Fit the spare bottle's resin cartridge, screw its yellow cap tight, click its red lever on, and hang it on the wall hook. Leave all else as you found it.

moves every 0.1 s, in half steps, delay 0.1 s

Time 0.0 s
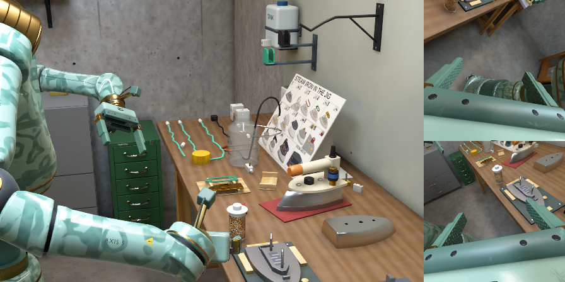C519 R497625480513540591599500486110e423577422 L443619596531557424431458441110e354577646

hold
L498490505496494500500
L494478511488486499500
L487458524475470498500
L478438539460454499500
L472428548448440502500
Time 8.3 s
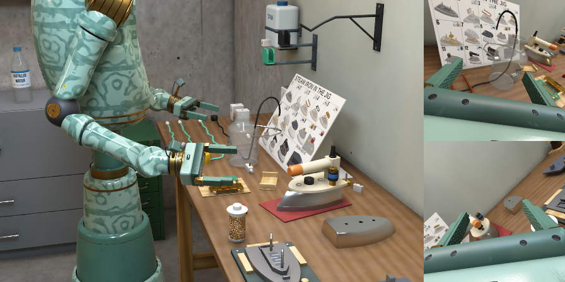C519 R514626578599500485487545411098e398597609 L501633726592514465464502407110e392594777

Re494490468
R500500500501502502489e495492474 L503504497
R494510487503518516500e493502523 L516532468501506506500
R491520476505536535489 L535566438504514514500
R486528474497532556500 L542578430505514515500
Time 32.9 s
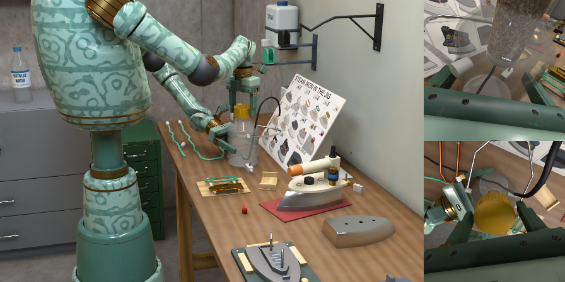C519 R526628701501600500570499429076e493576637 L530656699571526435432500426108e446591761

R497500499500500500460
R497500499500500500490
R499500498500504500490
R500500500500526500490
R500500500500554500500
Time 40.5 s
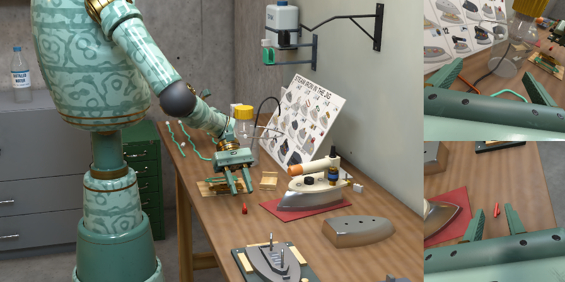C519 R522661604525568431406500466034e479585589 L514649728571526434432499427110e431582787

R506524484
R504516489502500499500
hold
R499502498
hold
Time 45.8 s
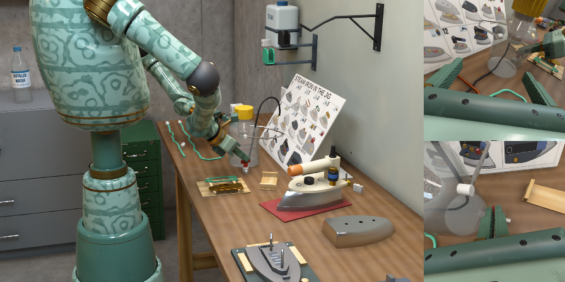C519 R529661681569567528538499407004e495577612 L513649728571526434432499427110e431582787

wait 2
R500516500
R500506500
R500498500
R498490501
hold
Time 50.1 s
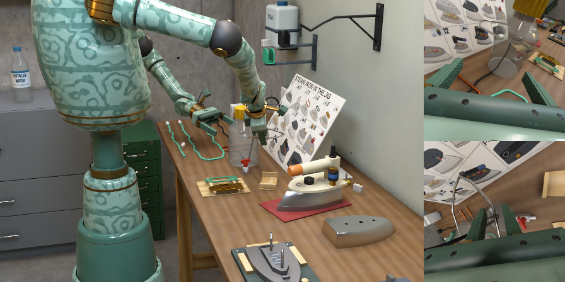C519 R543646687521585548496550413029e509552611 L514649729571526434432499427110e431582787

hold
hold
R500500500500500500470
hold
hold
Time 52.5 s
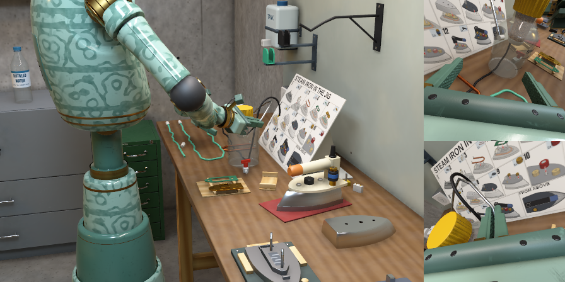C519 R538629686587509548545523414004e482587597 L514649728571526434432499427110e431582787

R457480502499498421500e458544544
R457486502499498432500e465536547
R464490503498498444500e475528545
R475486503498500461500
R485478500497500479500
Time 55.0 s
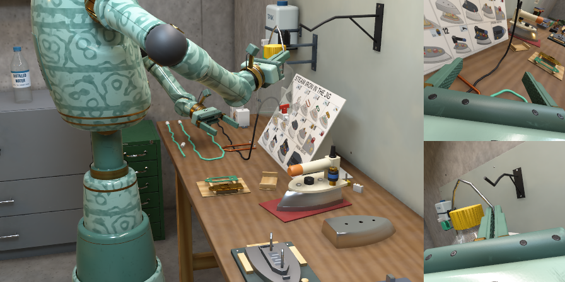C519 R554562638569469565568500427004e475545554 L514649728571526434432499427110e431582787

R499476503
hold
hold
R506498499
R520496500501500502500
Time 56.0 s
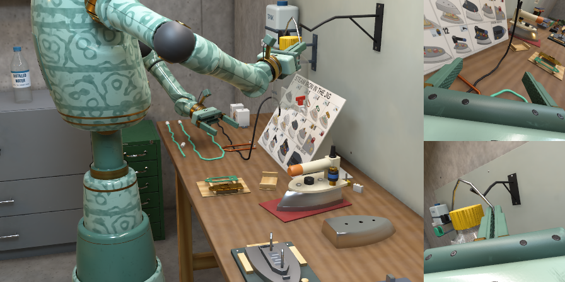C519 R569560638570469564568500426004e481545559 L514649728571526434432499427110e431582787

R546510505
R536516507
R527518505
R517520503
R507520501500502500500
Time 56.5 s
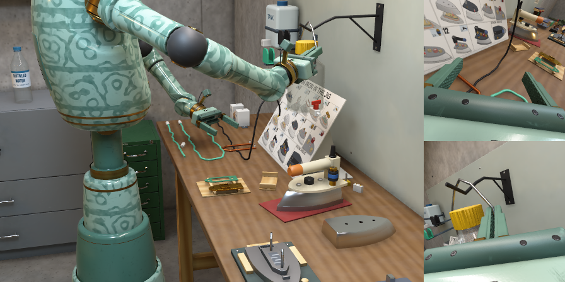C519 R578565639571469563567500425004e487549565 L514649728571526434432499427110e431582787

R502518499
R500516500
R500514500
R499514498
hold
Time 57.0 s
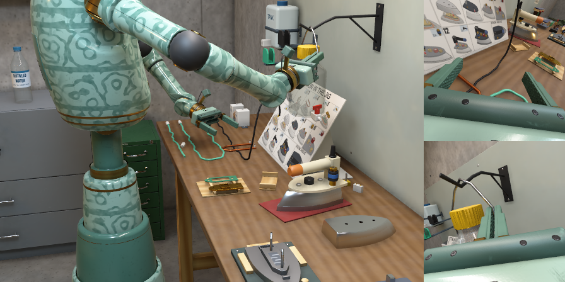C519 R578567640571467562566501425004e488552567 L514649729571526434432499427110e431582787

R497510495
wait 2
R497516495
R495522494496500502526
R495524494495500503500
hold
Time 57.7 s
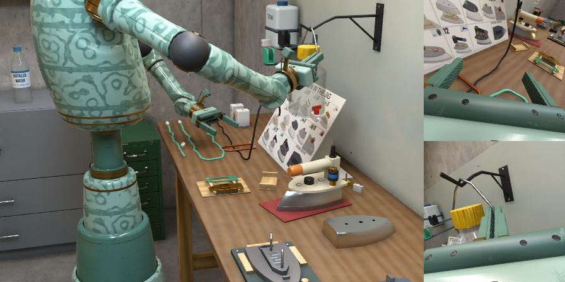C519 R577570640571468562566501425027e488553567 L514649729571526434432499427110e431582787

hold
R498498501
R492500497
R485504487500500500504
R473512475
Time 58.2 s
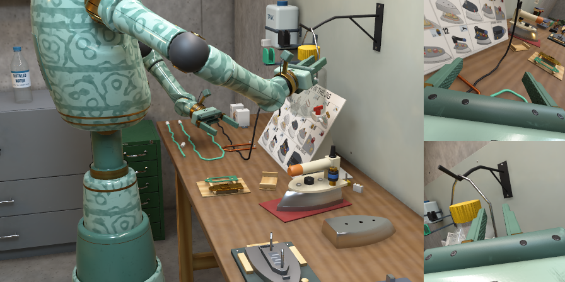C519 R576571638571469563566500425033e487552566 L514649729571526434432499427110e431582787

R459516464500500500514
R445522453
R438526447500498500516e464486466
R435528444e463484467
R437524445500500500507e462486469
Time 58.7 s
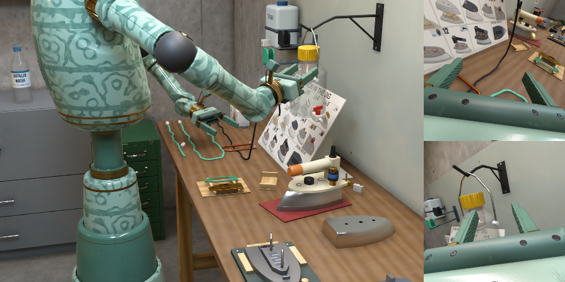C519 R563577627571469563566500425063e477549557 L514649728571526434432499427110e431582787

R452518458
R469512475
R484506490
R497502497
hold
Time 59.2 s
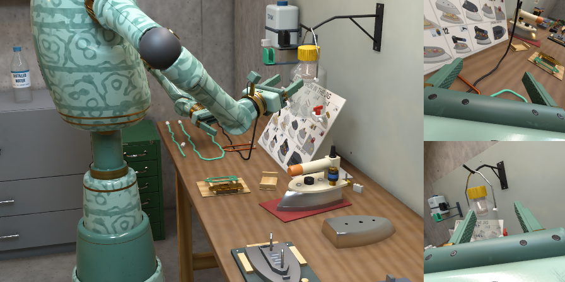C519 R554580619572470563566500425070e472547553 L514649728571526434432499427110e431582787

hold
hold
hold
hold
hold
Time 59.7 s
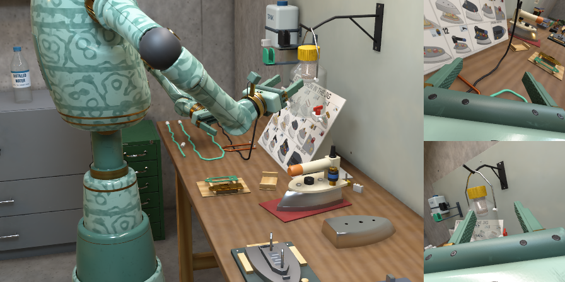C519 R554580619571470563566500425070e472548553 L514649728571526434432499427110e431582787

hold
hold
hold
hold
hold
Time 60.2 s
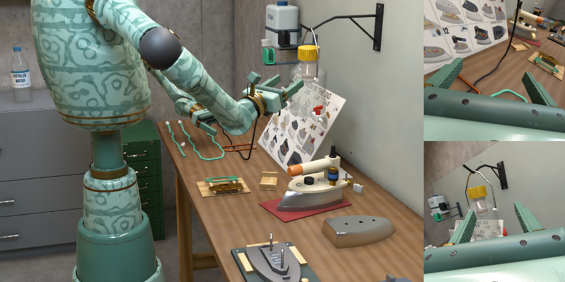C519 R554580619571470563566500425070e472548553 L514649728571526434432499427110e431582787

done
